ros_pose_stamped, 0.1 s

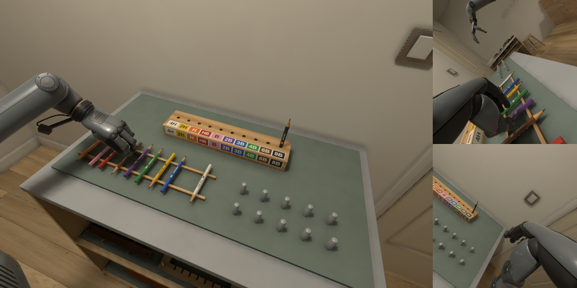R 564 -279 333, 0 1 -100, 92 38 0, 96, tips 17 -13 122, 29 106 123, 6 107 125, -18 107 121. L 396 373 77, 26 -18 -95, -33 91 -26, 20, tips 17 -29 124, 25 -65 124, 6 -65 125, -13 -40 67. Base. Camera 209 -131 562, 56 46 -69, 66 -75 4
right_pose: {position: {x: 0.5645, y: -0.2788, z: 0.3327}, orientation: {x: -0.556, y: -0.831, z: -0.003, w: 0.001}}
right_gripper: {position: 0.0960}
right_thumb: {thumb_x: 0.0168, thumb_y: -0.0127, thumb_z: 0.1219}
right_index: {index_x: 0.0291, index_y: 0.1060, index_z: 0.1235}
right_middle: {middle_x: 0.0056, middle_y: 0.1070, middle_z: 0.1246}
right_ring: {ring_x: -0.0180, ring_y: 0.1068, ring_z: 0.1211}
left_pose: {position: {x: 0.3955, y: 0.3730, z: 0.0773}, orientation: {x: -0.181, y: 0.971, z: -0.114, w: 0.111}}
left_gripper: {position: 0.0199}
left_thumb: {thumb_x: 0.0170, thumb_y: -0.0288, thumb_z: 0.1236}
left_index: {index_x: 0.0251, index_y: -0.0649, index_z: 0.1244}
left_middle: {middle_x: 0.0056, middle_y: -0.0655, middle_z: 0.1248}
left_ring: {ring_x: -0.0131, ring_y: -0.0404, ring_z: 0.0666}
base: {forward: 0.0000, left: 0.0000, turn_left: 0.000}

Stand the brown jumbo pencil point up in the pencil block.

right_pose: {position: {x: 0.5649, y: -0.2790, z: 0.3325}, orientation: {x: -0.556, y: -0.831, z: -0.003, w: 0.001}}
left_pose: {position: {x: 0.3939, y: 0.3755, z: 0.0772}, orientation: {x: -0.181, y: 0.971, z: -0.115, w: 0.107}}
left_gripper: {position: 0.0205}
left_thumb: {thumb_x: 0.0170, thumb_y: -0.0286, thumb_z: 0.1237}
left_index: {index_x: 0.0249, index_y: -0.0655, index_z: 0.1245}
left_ring: {ring_x: -0.0132, ring_y: -0.0406, ring_z: 0.0663}
